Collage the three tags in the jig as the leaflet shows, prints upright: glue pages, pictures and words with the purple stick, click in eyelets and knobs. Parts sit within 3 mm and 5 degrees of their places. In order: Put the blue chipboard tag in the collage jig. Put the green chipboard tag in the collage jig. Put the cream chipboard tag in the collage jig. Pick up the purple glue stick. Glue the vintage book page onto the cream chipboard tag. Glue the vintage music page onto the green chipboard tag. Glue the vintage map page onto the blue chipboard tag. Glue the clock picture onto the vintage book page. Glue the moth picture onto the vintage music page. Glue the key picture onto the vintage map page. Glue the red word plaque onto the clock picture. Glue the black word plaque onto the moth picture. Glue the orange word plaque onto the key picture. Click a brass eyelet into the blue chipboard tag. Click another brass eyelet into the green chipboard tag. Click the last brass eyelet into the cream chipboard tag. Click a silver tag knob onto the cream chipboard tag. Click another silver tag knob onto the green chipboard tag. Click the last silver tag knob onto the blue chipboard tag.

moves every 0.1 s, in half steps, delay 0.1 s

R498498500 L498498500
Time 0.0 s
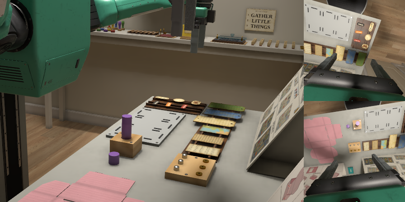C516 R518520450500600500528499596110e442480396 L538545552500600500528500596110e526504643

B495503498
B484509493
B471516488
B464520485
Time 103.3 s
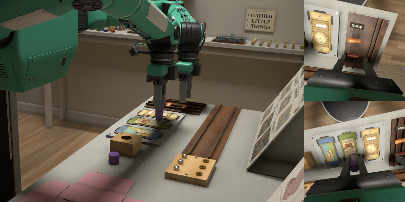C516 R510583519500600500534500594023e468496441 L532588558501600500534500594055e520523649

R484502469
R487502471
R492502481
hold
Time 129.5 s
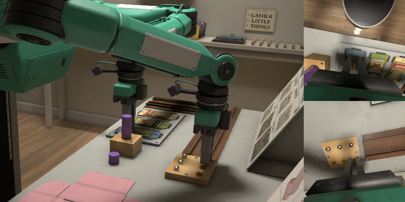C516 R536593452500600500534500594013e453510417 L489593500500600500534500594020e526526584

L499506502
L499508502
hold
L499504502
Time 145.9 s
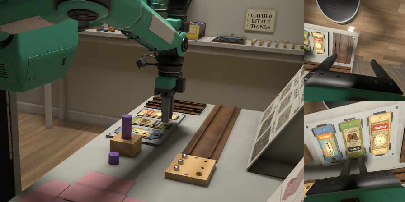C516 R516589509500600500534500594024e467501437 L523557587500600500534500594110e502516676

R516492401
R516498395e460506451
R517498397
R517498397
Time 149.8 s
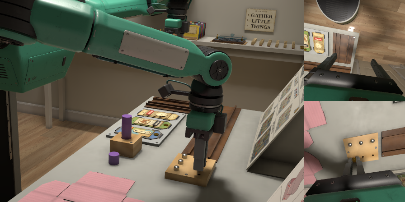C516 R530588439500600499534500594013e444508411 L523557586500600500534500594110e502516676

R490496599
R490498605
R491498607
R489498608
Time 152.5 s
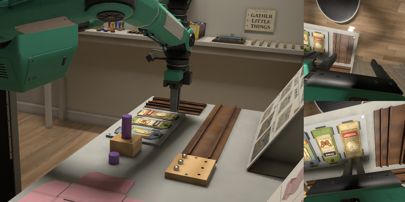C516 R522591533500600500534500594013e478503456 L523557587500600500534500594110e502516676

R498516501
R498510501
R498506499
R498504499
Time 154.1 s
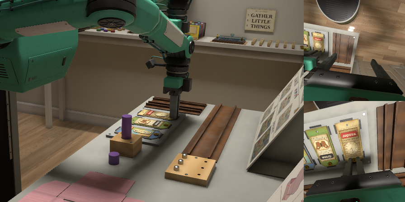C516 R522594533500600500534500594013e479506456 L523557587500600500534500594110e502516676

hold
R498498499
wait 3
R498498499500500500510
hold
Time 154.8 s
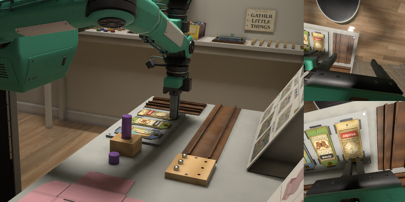C516 R522594533500600500534500594013e478506456 L523557587500600500534500594110e502516676

hold
hold
hold
R498486499
R498470494
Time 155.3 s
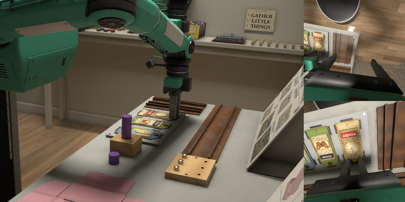C516 R522594533500600500534500594023e478506456 L523557587500600500534500594110e502516676

R496466472
R495470441
R493482414
R492492398
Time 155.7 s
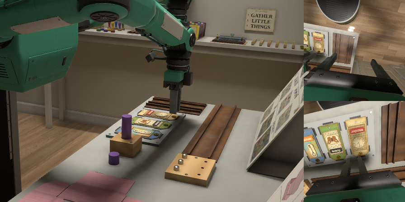C516 R522588524500600500534500594023e475502451 L523557587500600500534500594110e502516676

R492498392e455498426
R492498392e451498429
R492498392e450504432
R492500392e449508436
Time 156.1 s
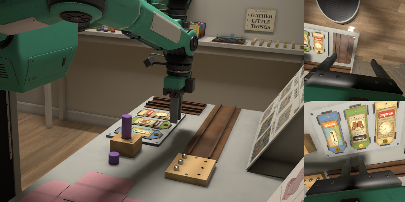C516 R521587497500600500534500594023e462502430 L523557587500600500534500594110e502516676

R492498392e449508440
R494498391e448508445
R495498393500500500500e449508451
R493498394e448510453
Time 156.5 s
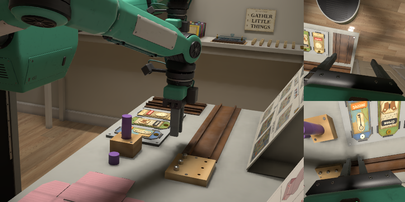C516 R520587476500600500534500594023e453503420 L523557587500600500534500594110e502516676

R493498394e449514457
R493500394e454512464
R493500402
R495500416
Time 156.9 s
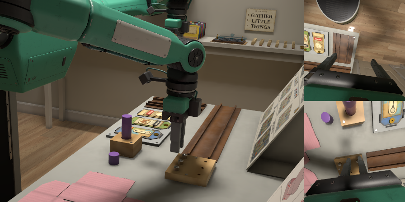C516 R519587453500600500534500594023e441505410 L523557587500600500534500594110e502516676

R496504439
R495508457
R497506478
hold
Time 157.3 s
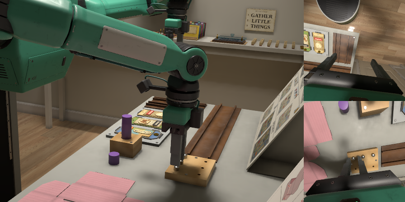C516 R519589440500600500534500594023e435507406 L523557586500600500534500594110e502516676

hold
hold
hold
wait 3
R498504501
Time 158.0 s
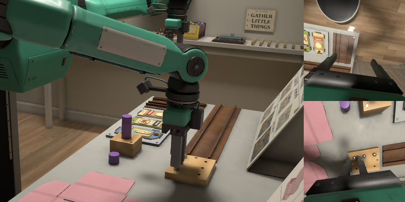C516 R519589440500600500534500594023e435508406 L523557587500600500534500594110e502516676

R498512499
R496514499
R496512501
R498506501
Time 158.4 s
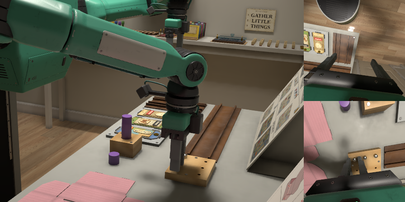C516 R519592440500600500534500594023e435509405 L523557586500600500534500594110e502516676

hold
hold
R498498501500498500477
hold
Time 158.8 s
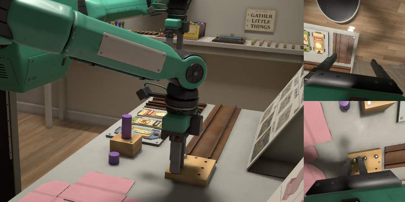C516 R519592440500600500534500594019e435509405 L523557587500600500534500594110e502516676

hold
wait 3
R498494501
R498490501
R497480509
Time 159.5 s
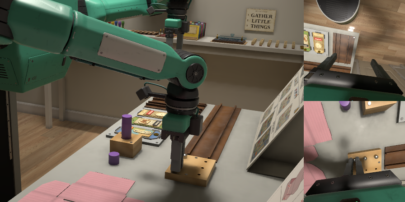C516 R519592440500600500533500594009e435509405 L523557587500600500534500594110e502516676

R494472523e507480508
R488476550
R483488576
R480496592
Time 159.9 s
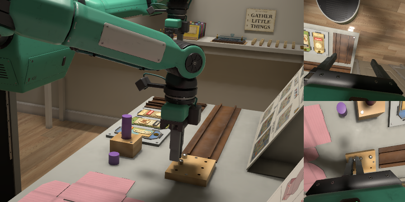C516 R517587448500600499533500594009e437505407 L523557587500600500534500594110e502516676

R480498600
R478498601e540488530
R478500601e544486535
R478498601e545490537
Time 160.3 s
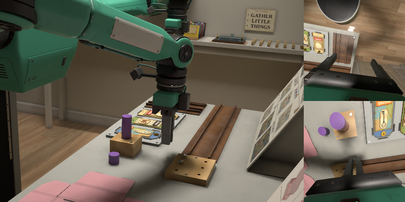C516 R513587469500600499533501594009e445502414 L523557587500600500534500594110e502516676

R478498601e546490540
R478498601
R478498601
R478498601
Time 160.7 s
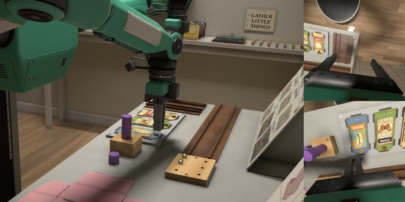C516 R509587489500600499533501594009e453500421 L523557587500600500534500594110e502516676

R478498601
R478498601e551492564
R480500598e548490569
R480498598
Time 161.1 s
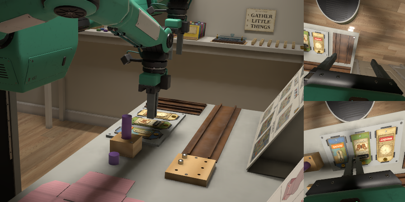C516 R504587512500600500533501594009e464499434 L523557587500600500534500594110e502516676

R479498596
R482500587
R484502572
R487502552
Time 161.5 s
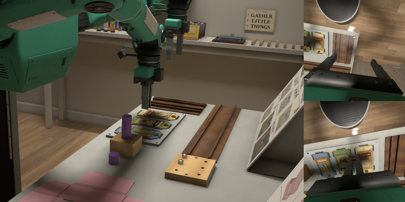C516 R500587533500600500533501594009e473498450 L523557587500600500534500594110e502516676

R491502532
R496502516
hold
R498498499
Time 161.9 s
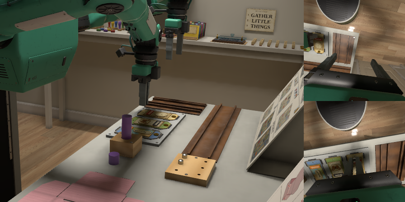C516 R498588541500600500533500594009e477499456 L523557587500600500534500594110e503516676

hold
hold
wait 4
R498506499
R496516501
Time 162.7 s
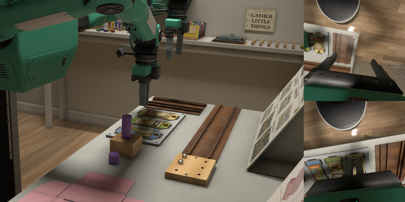C516 R498588541500600500533500594009e477499456 L523557587500600500534500594110e502516676

R496518501e505504509
R498514499e504504505
R498508499
R496506499
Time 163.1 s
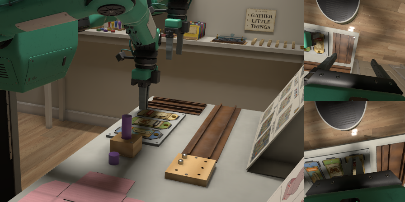C516 R498592541500600500533500594009e477500458 L523557587500600500534500594110e502516676

R496504499
R498504499
R498506499
R498510501
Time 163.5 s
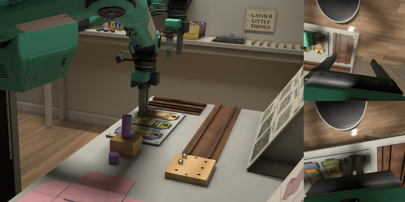C516 R498593541500600500533500594009e478501458 L523557587500600500534500594110e502516676

R498512501
R498518499
R498518499
R498516499500500500500
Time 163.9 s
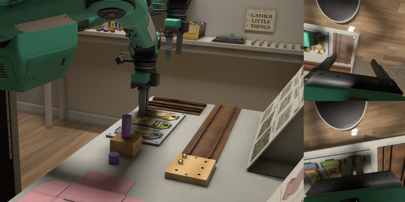C516 R498594541500600500533500594009e478501458 L523557587500600500534500594110e503516676

R498510499
R498502499
hold
hold
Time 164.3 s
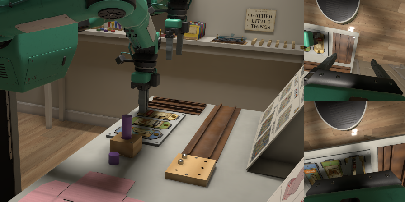C516 R498594541500600500533500594009e478501458 L523558587500600500534500594110e502516676

hold
hold
R498498499
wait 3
R498498499500500500513
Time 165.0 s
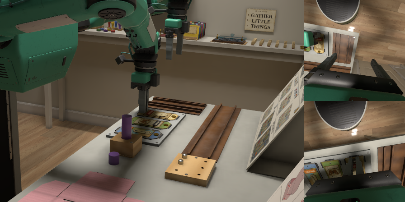C516 R498594541500600500533500594009e478501458 L523557587500600500534500594110e502516676

hold
hold
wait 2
R498488499
R499472496
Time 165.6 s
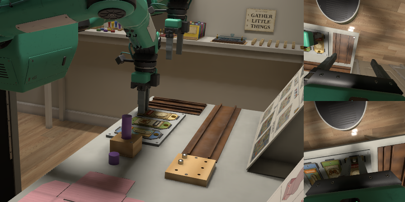C516 R498594541500600500533500594022e478501458 L523557587500600500534500594110e502516676

R503468476
R510472451
R515482424
R518492409
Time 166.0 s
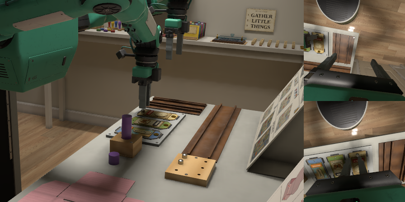C516 R500588534500600500533500595022e473498448 L523557587500600500534500594110e503516676

R521498404e460502431
R521498404e459504435
R520498402e458508436
R520498402e456510438
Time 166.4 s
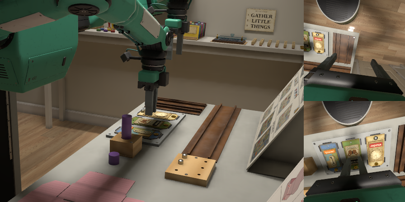C516 R505587515500600500533500595022e466499437 L523557587500600500534500594110e502516676

R520500402500502500500e456510444
R520500402e458510450
R522498401e456512451
R522498401e460514458
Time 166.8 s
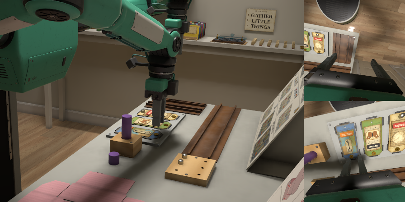C516 R510587494500600500533500594022e456501423 L523557587500600500534500594110e502516676

R522500401e461514462
R520498402e462512465
R521498404e466510471
R521498404
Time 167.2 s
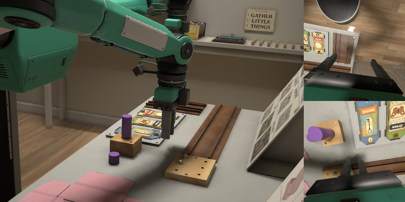C516 R516587469500600500534500594022e445504413 L523557587500600500534500594110e502516676

R520500415
R515502426
R511504447
R508506464
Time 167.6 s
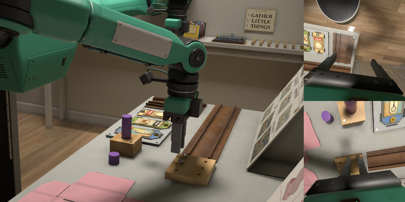C516 R520588453500600500534500594022e441506409 L523557587500600500534500594110e502516676

R502504480
R500502494
hold
hold
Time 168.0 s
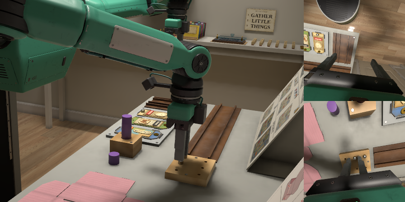C516 R521589448500600500534500594022e440507408 L523557587500600500534500594110e502516676

hold
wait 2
R496506501
R496512501
R498514501
